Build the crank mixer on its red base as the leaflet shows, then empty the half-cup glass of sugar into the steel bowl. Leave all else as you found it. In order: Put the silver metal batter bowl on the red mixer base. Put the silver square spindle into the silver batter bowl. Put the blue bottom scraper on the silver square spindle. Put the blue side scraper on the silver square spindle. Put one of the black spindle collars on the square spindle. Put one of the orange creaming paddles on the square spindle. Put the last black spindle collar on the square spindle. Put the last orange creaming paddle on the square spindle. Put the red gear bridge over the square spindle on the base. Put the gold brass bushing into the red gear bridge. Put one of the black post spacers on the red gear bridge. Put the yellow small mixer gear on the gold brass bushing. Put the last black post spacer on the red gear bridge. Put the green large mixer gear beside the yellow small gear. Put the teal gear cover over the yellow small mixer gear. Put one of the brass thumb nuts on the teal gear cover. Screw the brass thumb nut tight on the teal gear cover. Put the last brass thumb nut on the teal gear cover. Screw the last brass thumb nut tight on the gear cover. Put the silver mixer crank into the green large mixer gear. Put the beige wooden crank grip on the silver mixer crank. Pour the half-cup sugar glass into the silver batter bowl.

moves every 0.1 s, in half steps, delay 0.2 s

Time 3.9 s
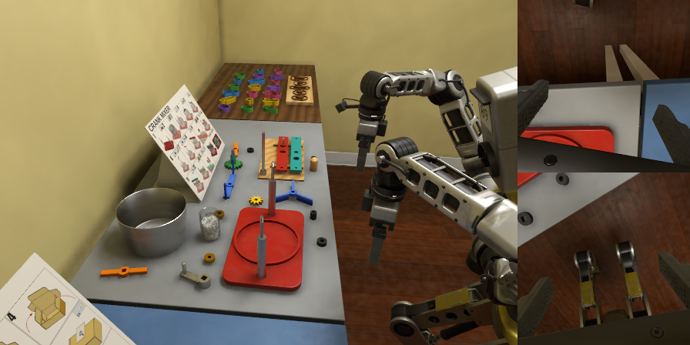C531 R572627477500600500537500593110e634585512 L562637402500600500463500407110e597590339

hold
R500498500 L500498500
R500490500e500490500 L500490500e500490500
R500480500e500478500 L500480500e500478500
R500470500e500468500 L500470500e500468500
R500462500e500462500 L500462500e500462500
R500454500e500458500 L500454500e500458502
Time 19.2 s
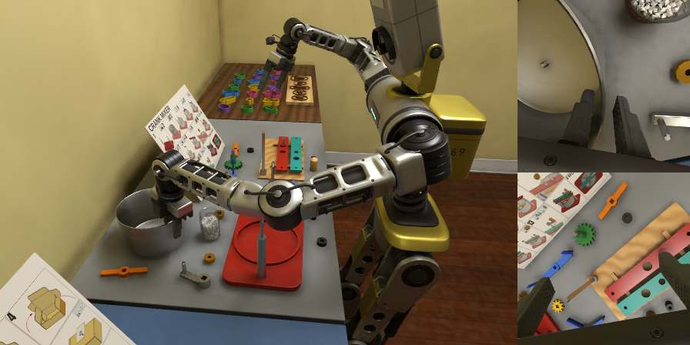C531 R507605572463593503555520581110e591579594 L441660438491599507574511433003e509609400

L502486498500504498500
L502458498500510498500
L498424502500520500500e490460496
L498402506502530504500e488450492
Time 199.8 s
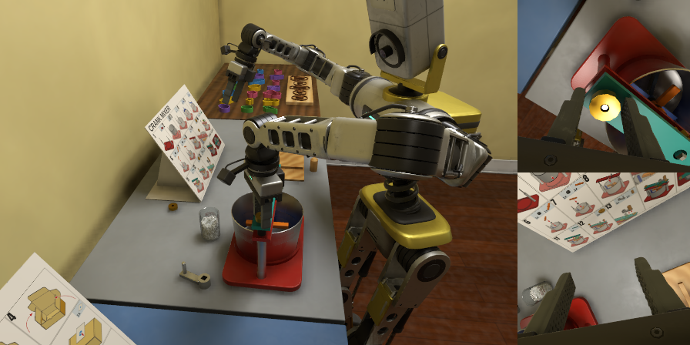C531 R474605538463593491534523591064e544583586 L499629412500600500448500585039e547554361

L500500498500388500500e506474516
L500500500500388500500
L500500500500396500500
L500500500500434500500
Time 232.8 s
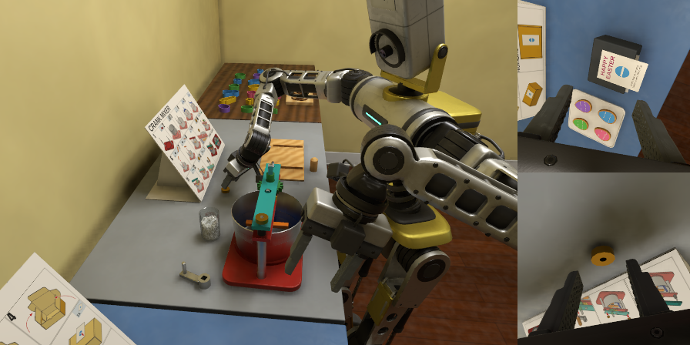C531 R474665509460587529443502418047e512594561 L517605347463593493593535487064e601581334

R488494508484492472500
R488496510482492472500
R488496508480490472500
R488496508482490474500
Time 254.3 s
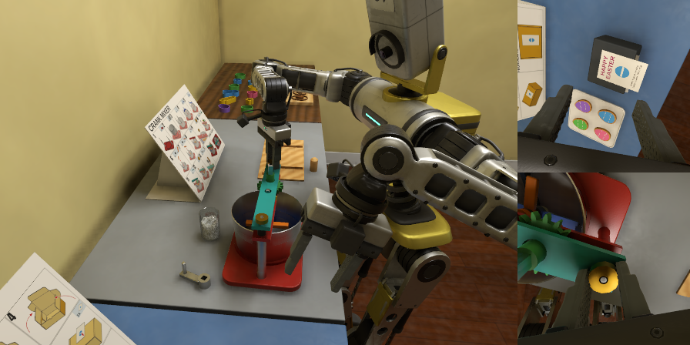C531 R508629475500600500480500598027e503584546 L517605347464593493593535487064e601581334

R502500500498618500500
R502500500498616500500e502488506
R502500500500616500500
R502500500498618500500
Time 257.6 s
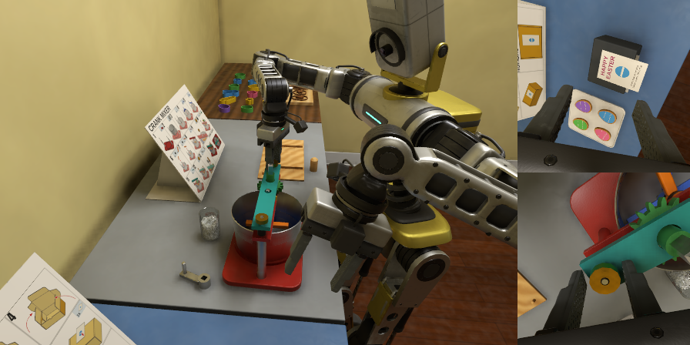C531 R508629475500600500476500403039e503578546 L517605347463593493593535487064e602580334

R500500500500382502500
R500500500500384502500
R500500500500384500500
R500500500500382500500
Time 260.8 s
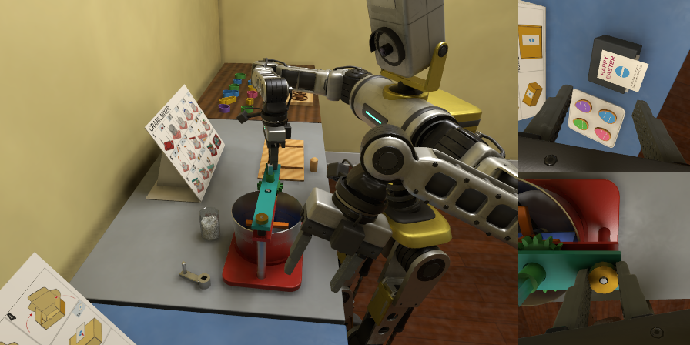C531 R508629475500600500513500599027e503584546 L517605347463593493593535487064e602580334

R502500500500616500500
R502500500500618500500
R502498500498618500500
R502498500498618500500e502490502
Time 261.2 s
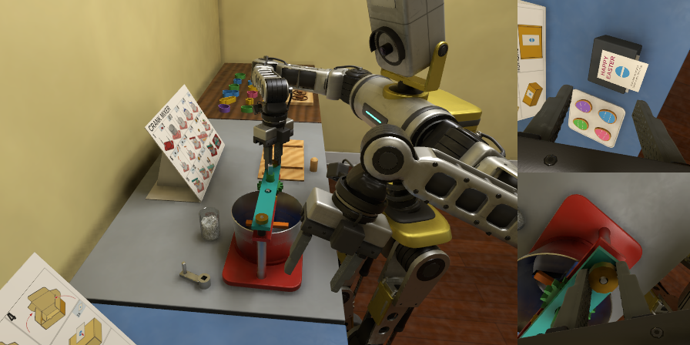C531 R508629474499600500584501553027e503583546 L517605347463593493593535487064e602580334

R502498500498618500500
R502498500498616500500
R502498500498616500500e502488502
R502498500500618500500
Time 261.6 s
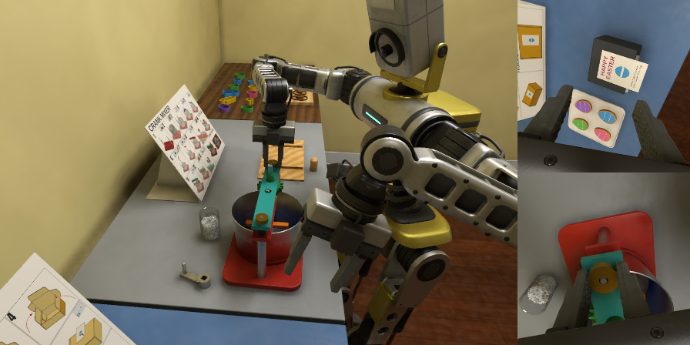C531 R508629474499600500595501469027e503581546 L517605347464593493593535487064e602580334

R504498500500618498500
R504498500500618498500
R504498500500618500500
R504498500498616500500e502488500
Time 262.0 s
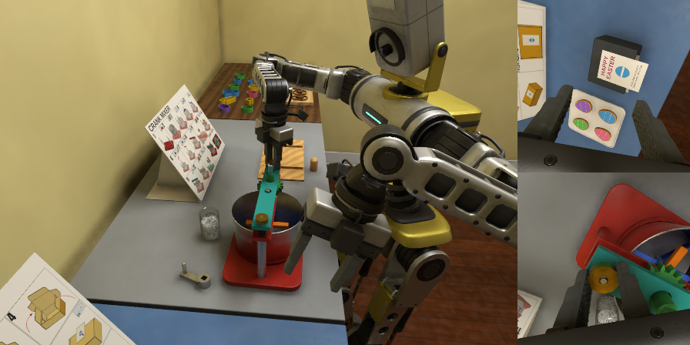C531 R508630475499600500537501407027e503580546 L517605347464593493593535487064e602580334

R504498500498616498500
R504498500498618498500
R504498500498618498500
R504498500498618498500e504488500
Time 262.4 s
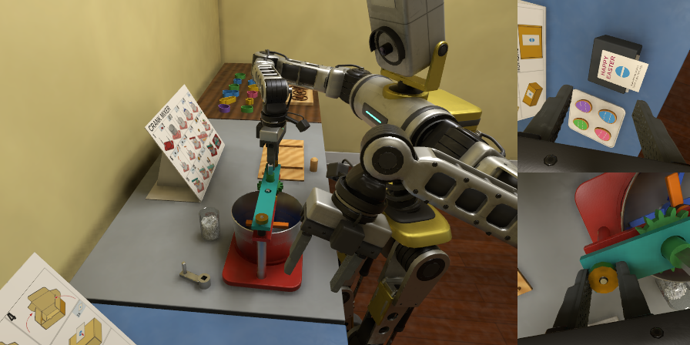C531 R508630475500600500462500408027e503578546 L517605347464593493593535487064e602580334

R504498500498610500500
R504498500500568500500
R504498500498524500500
hold
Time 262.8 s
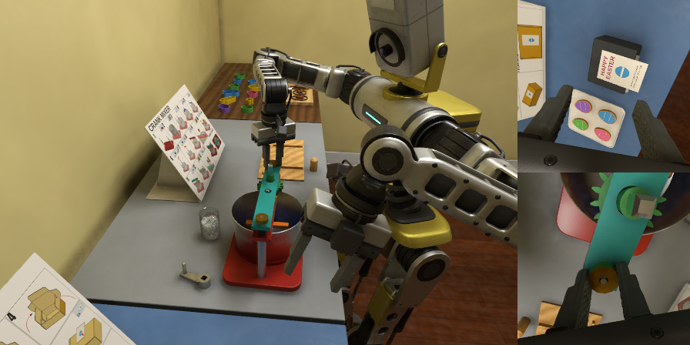C531 R508630475500600500406500467027e504576547 L517605347464593493593535487064e602580334

hold
R502500500500500500500
hold
hold
hold
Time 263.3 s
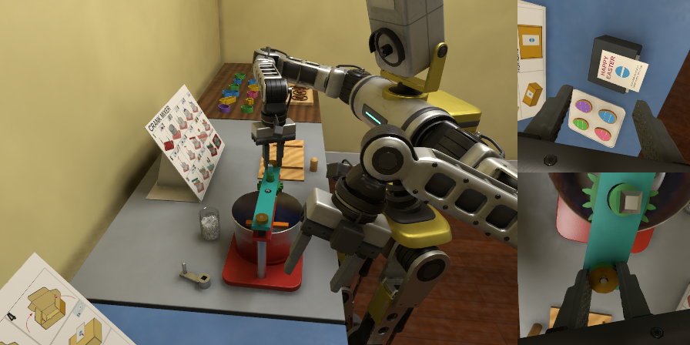C531 R508630475500600500405500469027e504576547 L517605347463593493593535487064e602580334

R500500500500500500500
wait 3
R500500500500490500512
R502498500500450500500
R502498500500410500500
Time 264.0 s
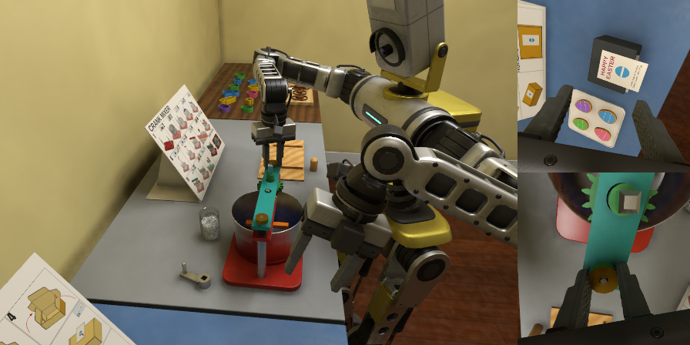C531 R508630475500600500406500467029e504576547 L517605347463593493593535487064e602580334

R502500500500390500500
R500500500500384500500
R500500500500382500500
R500500500500384500500e500500500
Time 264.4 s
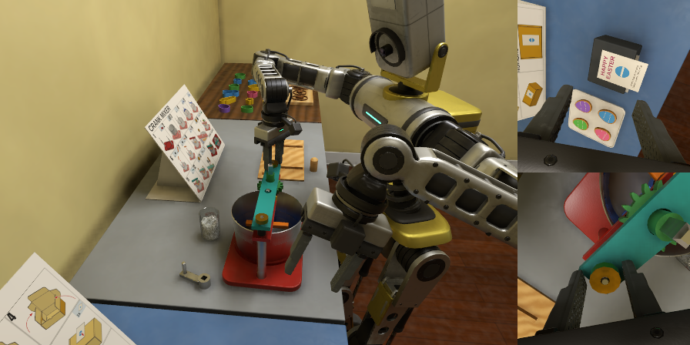C531 R508629475500600500445500417039e504578547 L517605347463593493593535487064e602580334

R500500500500384502500
R500500500500382502500
R500500500500382500500
R498500500500382500500
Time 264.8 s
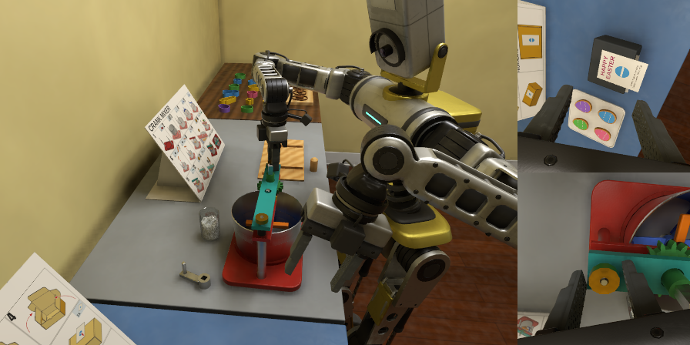C531 R508629475500600500539500408039e503579546 L517605347463593493593535487064e602580334

R500500498500384500500
R500500500500384500500
R500500500500382500500e500502500
R500500500500382502500
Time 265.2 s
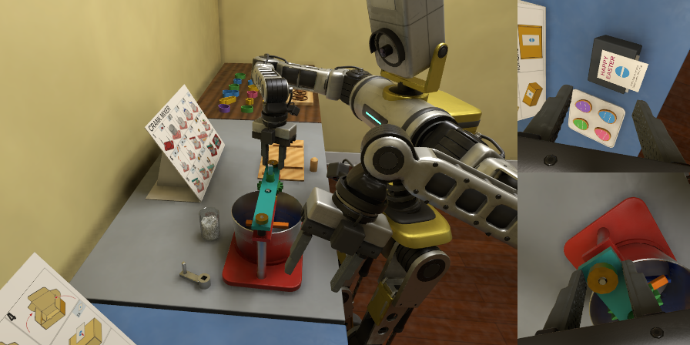C531 R508629474500600500596500471039e503582546 L517605347463593493593535487064e602580334

R500500500500382502500
R500500500500384500500
R500500500500384500500
R500500500500382500500
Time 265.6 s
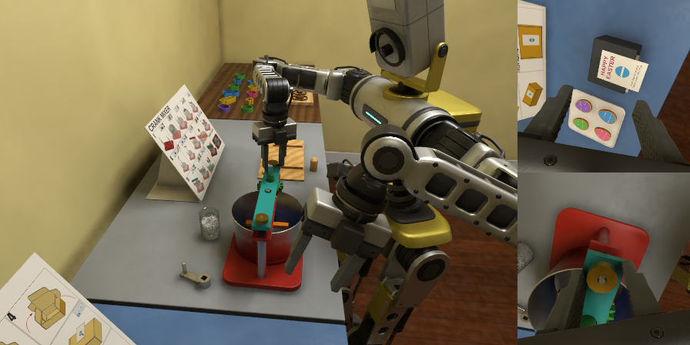C531 R508629475499600499583501556039e503583546 L517605347463593493593535487064e602580334

R500500500500382500500e500504500
R500500500500384500500
R500500500500384500500
R500500500500382500500
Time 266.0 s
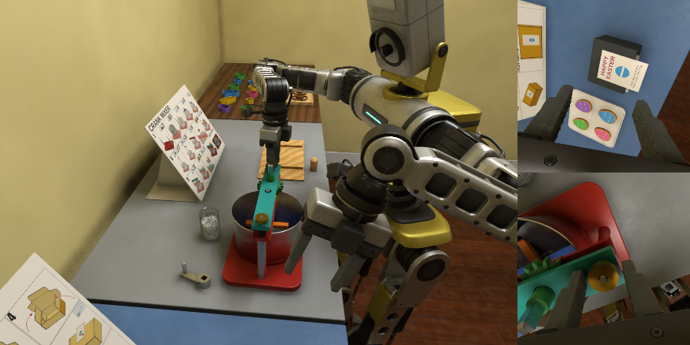C531 R508629474500600499510501599039e503585546 L517605347463593493593535487064e602580334

R500500500500382502500e500502498
R500500500500382502500
R500500500500382500500
R500500500500388500500
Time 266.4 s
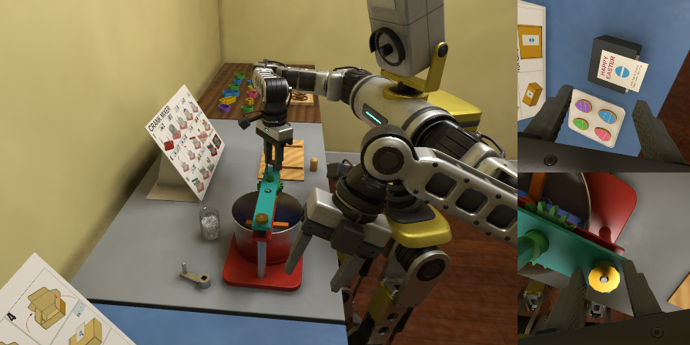C531 R508629475500600499430501571039e503586546 L517605347463593493593535487064e602580334

R500500500500428500500
R500500500502472502500
R500500500
R500500500500500500500
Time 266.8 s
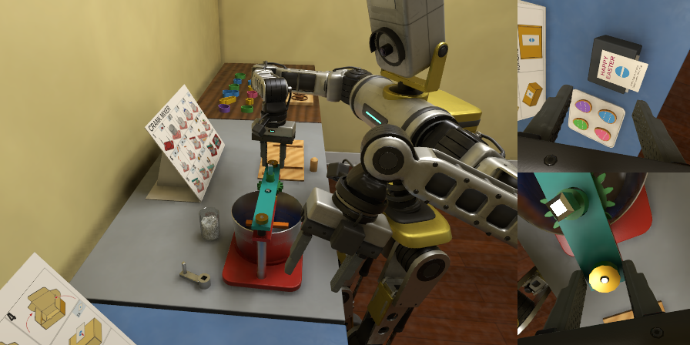C531 R508629475500600500403500524039e503587546 L517605347463593493593535487064e602580334

hold
R500500500500506500461
R500500500500544500500
R502500500500590500500e500492502
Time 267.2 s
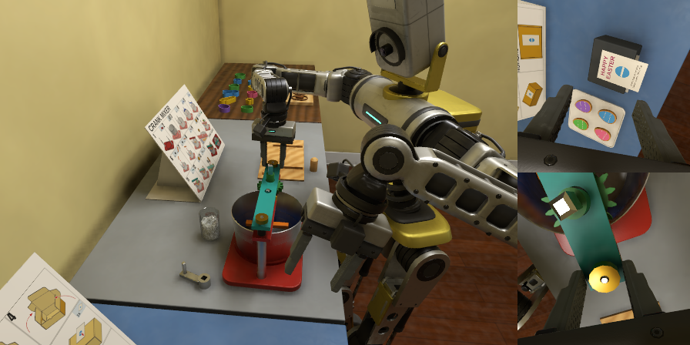C531 R508629475500600500403500525030e503587546 L517605347463593493593535487064e602580334

R502500500500612500500
R502500500500616498500
R502500498498618498500
R502500498498618500500e502488506
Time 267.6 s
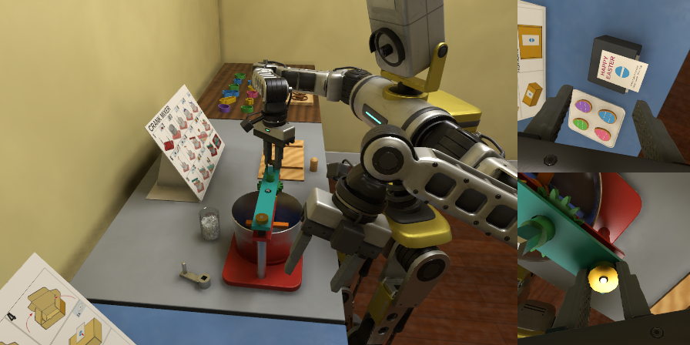C531 R508629475500600500447500585027e503586546 L517605347463593493593535487064e602580334

R502500500498618500500
R502500500498618500500
R502500500498618500500
R502500500498618500500
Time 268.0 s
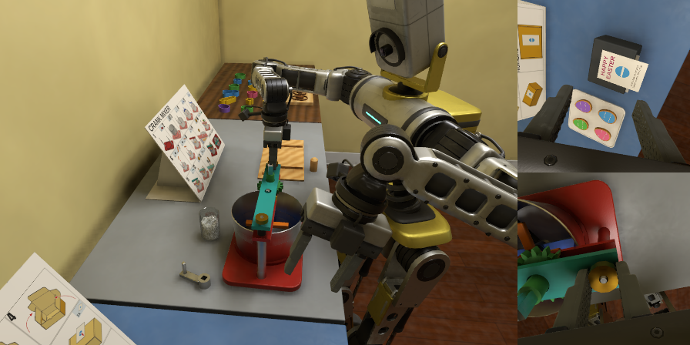C531 R508629474500600500532500595027e503584546 L517605347463593493593535487064e602580334

R502500500498616500500
R502500500498616500500e502490502
R502500500498618500500
R502500502500618500500
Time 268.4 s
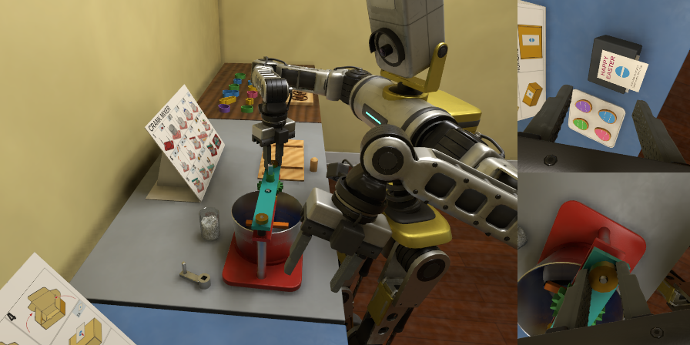C531 R508629474500600500593500536027e503583546 L517605347464593493593535487064e602580334

R502500502500618500500
R502500502500618500500e502486504
R502498502500618500500
R504498502500618500500
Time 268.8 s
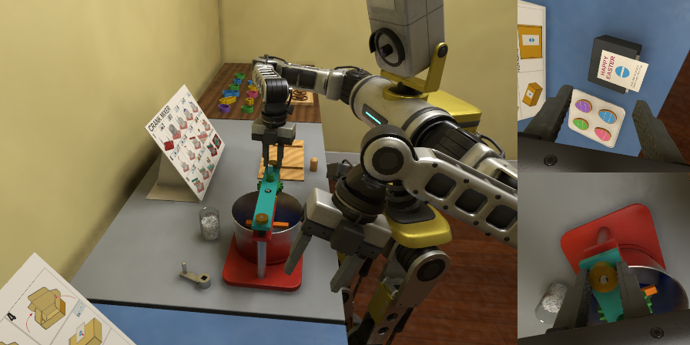C531 R508629474499600500587501451027e503581546 L517605347464593493593535487064e602580334

R504498502500618500500
R504498500498614500500
R502500500500462500500
hold
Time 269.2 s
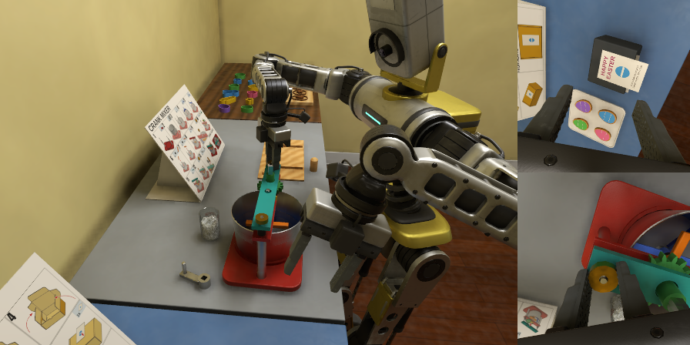C531 R508630475499600500521500402028e503580546 L517605347464593493593535487064e602580334

hold
hold
hold
R498500498500498500537 L484512518506492500500
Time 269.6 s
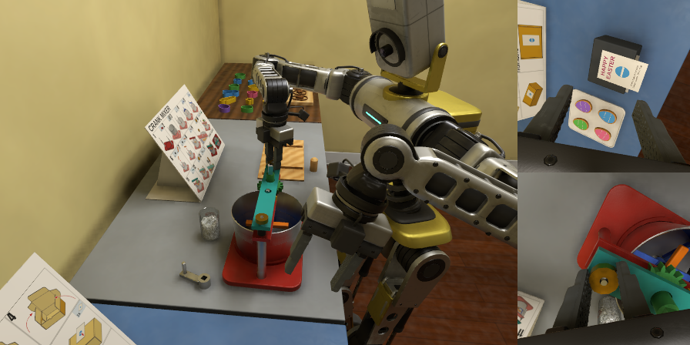C531 R508629475499600500554501416027e503581546 L517605347463593493593535487064e602580334

R498494498 L468524540512482500500
R498474500500500502500 L453534557516476500500
R496452506 L445540567518472500500
R486448526498500506500 L443542571518470500500
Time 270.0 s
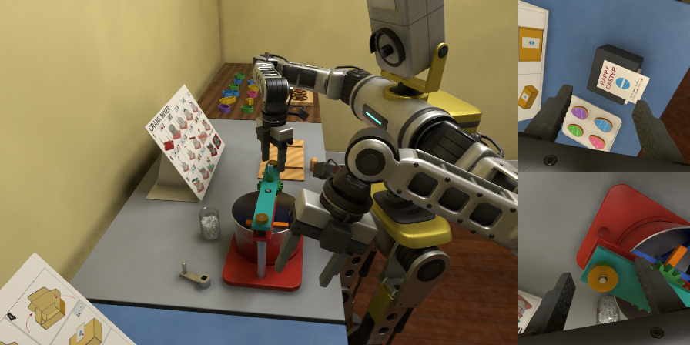C531 R508627474499600500555501416064e503579546 L511609355464593495593536500064e596578334

R471456552496500510500 L443542571520468500500
R461466576496500512500 L443542571520468500500e430480515
R453472587498500514500e557496585 L443542571520468498500
R449476591498500516500 L441540571520468498500
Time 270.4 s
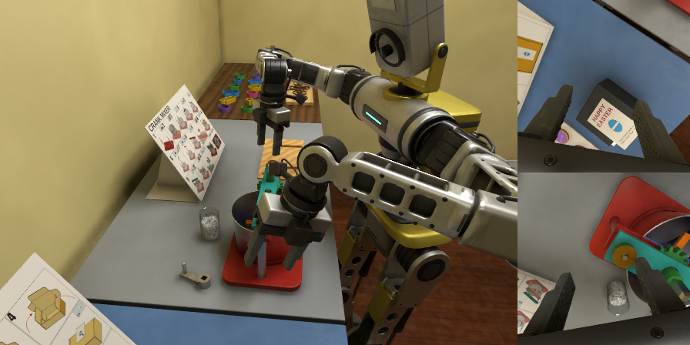C531 R504618482494600498555502416064e506576552 L500617368465594500591534524064e585575335

R449476593496500516500 L441542571520468498500
R449478593496500516500 L443544569518470498500
R451478593498500514500 L443546569518470498500
R451478593498500514500 L445548567518468498500
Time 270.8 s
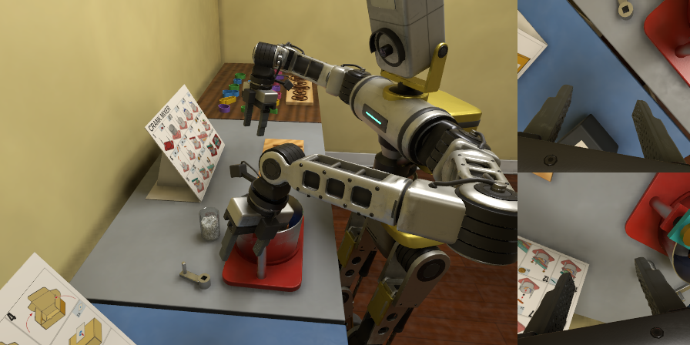C531 R493613502482598495554506416064e520577570 L487627383466594505583527550064e568572340

R449478593496502516500 L445550565520468496500
R449478591496500516500 L447556563520468496500
R451480587498500514500 L453564557518468496500e444524543
R459482576498500512500 L466576544518468496500
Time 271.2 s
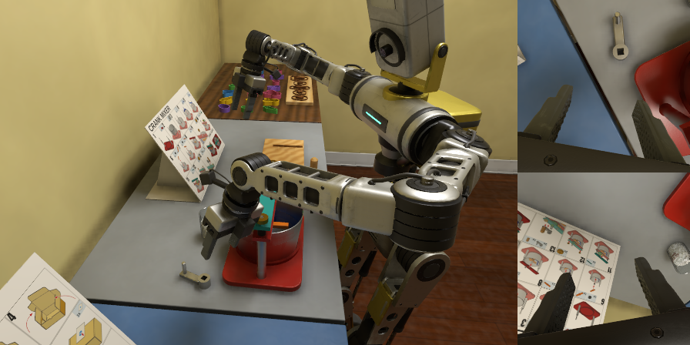C531 R482608522471596492553509416064e534581581 L475638398468594510569516571064e552575348

R469486556498500510500 L476584528518470496500
R486492530500500506500 L488576512514476496500
L498558504510482496500
R500500500 L500530500506490498500
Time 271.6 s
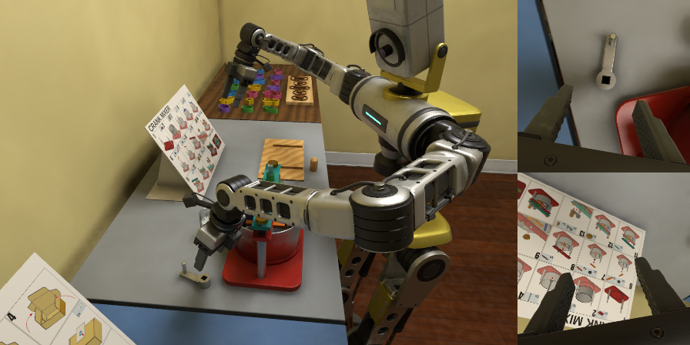C531 R473604537464593490553512416064e543583585 L468656407468594515550502587064e541584356

L500510498502496500500
L500500498
hold
L500504502500500500484
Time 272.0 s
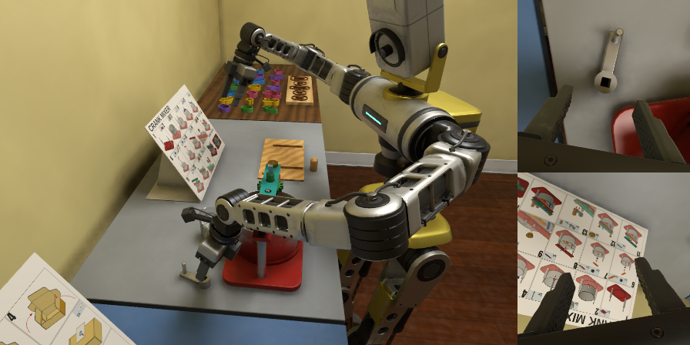C531 R473604537464593490553512416064e544583585 L468660407468593516545500589064e541587357

L492522508
L484544514
L480556514
L482556512500500502500
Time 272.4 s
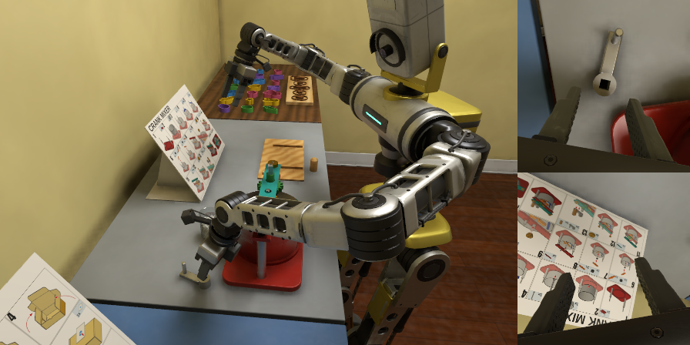C531 R473604537464593491553512416064e544583585 L467665408468593516545500589048e539590359

L486544508
L490530506
L494516504
hold
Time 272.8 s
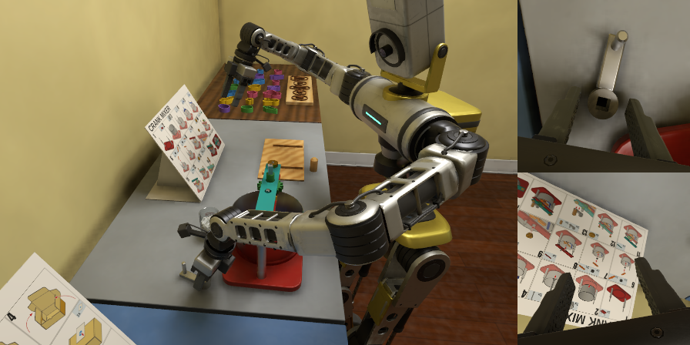C531 R473604537464593491553512416064e543583585 L463675410468593516545500589048e536596363

hold
hold
L498500500500500500460
L498500500500500500460
L500500500500500500467
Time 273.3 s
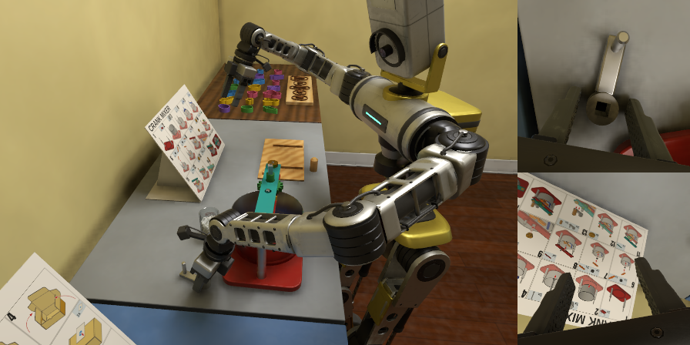C531 R473604537464593491553512416064e543583585 L463676410468593516545500589047e536596364

hold
L502484500500502500500
L502456502500508500500
L506428508500516500500e506458486
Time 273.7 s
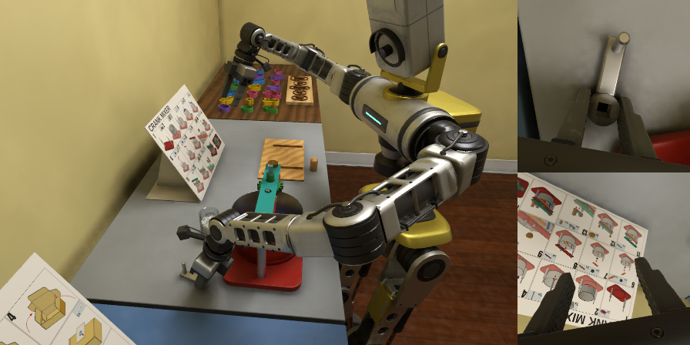C531 R473604537464593491553512416064e543583585 L463675410468593516545500589029e536595363

L512408514500522500500
L516398522500526500500
L518396524500528500500
L518396524500528498500
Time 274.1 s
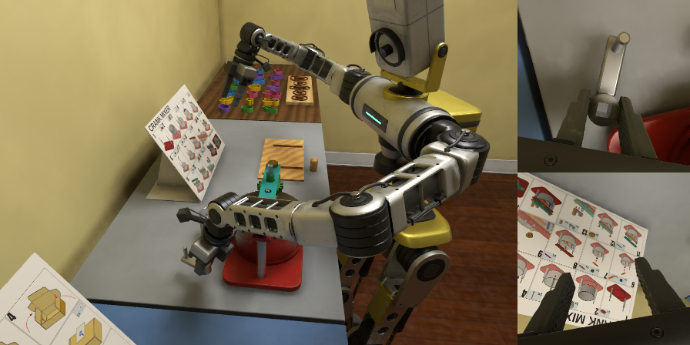C531 R473604537464593490553512416064e544583585 L465659413470593520556500583029e538586360

L518396524500528498500
L520398526500528500500
L522400528500528500500
L526402534500528500500
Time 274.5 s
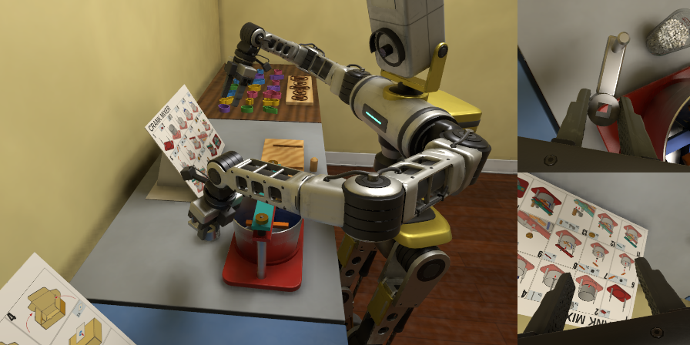C531 R473604537464593491553512416064e544583585 L469636418475593526573500569029e539577359

L532404540500528500500e500454514
L537414550500528500500
L545426563500528500500
L553448573500528500500
